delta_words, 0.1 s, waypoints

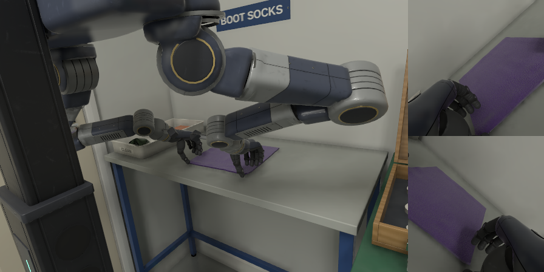R 92 357 786, 14 96 23, 51 -27 82, 40, tips 15 19 124, 21 74 125, 4 74 125, -13 74 122, -28 77 109. L -82 357 933, 20 96 18, -72 27 -64, 41, tips 15 -19 124, 21 -75 125, 4 -75 125, -13 -75 121, -28 -77 109. Base. Camera 384, -3 29 96, 99 11 0

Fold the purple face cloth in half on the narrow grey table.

R left 3 down 1 near 4 tipnear 1 tipleft 1 open 1t500500500i500500500m500501500r500501500l500501500 L left 4 down 1 near 3 tipnear 1 tipleft 1 open 1t500500500i500501500m500500500r500500500l501500500 B500500500
